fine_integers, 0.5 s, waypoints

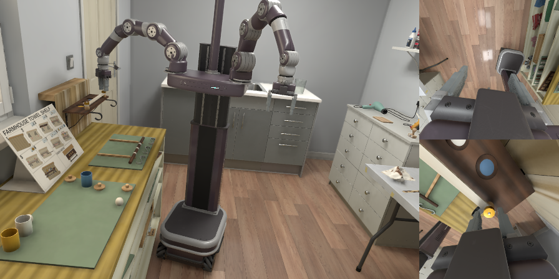R -11 -692 272, 0 0 -100, -34 -94 0, 38. L 337 414 405, 0 0 -100, 0 -100 0, 94. Base. Camera 1672 399 739, -91 -20 -37, -25 96 10
-1091,-69161,27238,30952,-5364,38,3821,33732,41359,40522,-31391,-3,0,9400,0,0,0

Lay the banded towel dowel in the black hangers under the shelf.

-2234,-64715,28456,28720,-12847,2,3821,33723,41437,40495,-31396,-3,0,9400,13,4,0
